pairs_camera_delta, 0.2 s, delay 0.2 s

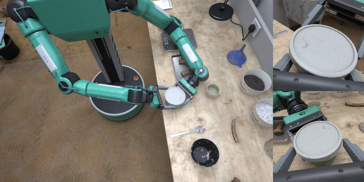R 182 36 999, 91 5 42, 19 84 -51, 110. L 215 50 1032, -71 70 12, -60 -68 41, 94. Camera 1010, -10 -43 -90

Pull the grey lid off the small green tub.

R: position x=+0 y=-2 z=-3 grip=-10 | L: position x=-1 y=+0 z=+0 rotation rx=+0.1 ry=+0.3 rz=-0.1 grip=-12
